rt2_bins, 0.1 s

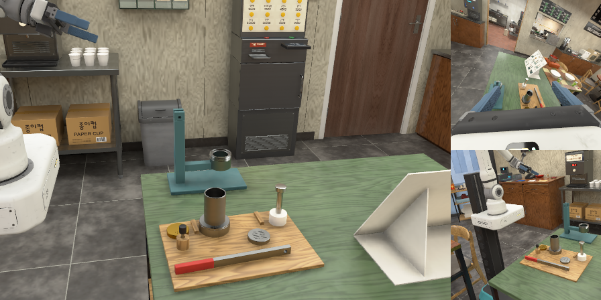R 274 204 1288, 92 -24 -31, -9 -91 41, 110. Base. Camera 355 -923 1465, 22 88 -41, 97 -23 3

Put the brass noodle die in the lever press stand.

0 141 126 118 132 129 123 12 128 128 128
